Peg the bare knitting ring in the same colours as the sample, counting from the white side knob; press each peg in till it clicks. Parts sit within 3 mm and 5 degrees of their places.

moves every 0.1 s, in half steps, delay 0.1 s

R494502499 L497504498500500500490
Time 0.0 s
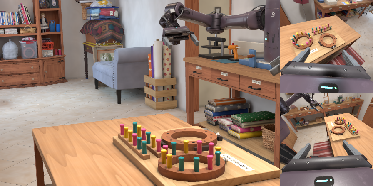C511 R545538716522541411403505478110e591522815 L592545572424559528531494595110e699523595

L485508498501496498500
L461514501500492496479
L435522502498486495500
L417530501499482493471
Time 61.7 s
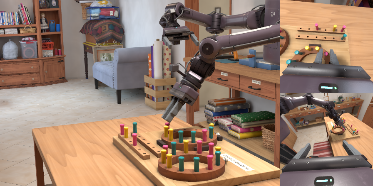C511 R545538716522540411403505478110e592522815 L515589608440578482471500596022e612517578

L422486532501510498500
L415500537500510500500
L418512536500510500500
L430526529500510500500
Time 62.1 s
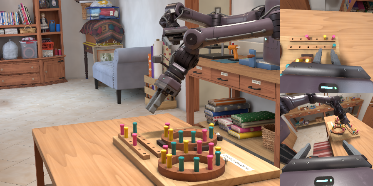C511 R545538716522540411403505478110e592522815 L500584615440579486478500598028e600516585

L447536521500508500500
L467536509
L483530502
L492520498
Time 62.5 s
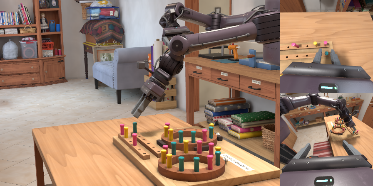C511 R545538716522540411403505478110e592522815 L489589620439579490483500599028e591518593

hold
hold
hold
L495524497
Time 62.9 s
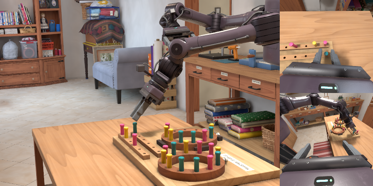C511 R545538716522540411403505478110e592522815 L489591620439578490483500599028e591519593

L494540499
L494540499
L495528497
L497516498
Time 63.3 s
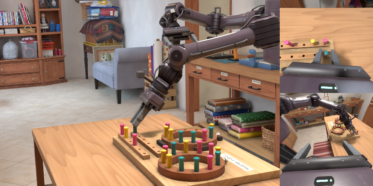C511 R545538716522540411403505478110e592522815 L489597620439579489483500599028e590521594

hold
hold
L495506497501500498472
hold
hold
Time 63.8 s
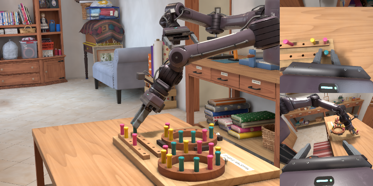C511 R545538716522540411403505478110e592522815 L489598620439579490483500599028e590522594

hold
hold
hold
hold
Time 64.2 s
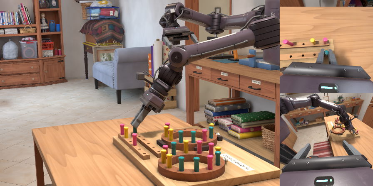C511 R545538716522540411403505478110e592522815 L489598620439579490483500599014e590522594

hold
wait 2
L495484497
L499464497
L517462494500498500500
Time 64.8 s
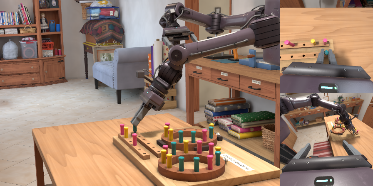C511 R545538716522540411403505478110e592522815 L489595620439579490483500599014e590521594

L541474489500496500500
L562484484500496500500
L576496483501494498500e576482439
L582504482501494498500e581484442
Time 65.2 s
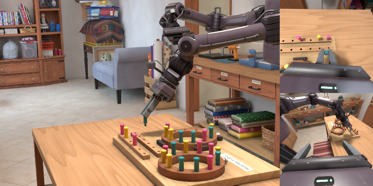C511 R545538716522540411403505478110e592522815 L500589618439578488481500598014e597518587

L581508484500494500500e583488451
L571510485500494500500
L558512487501494498500
L538516489
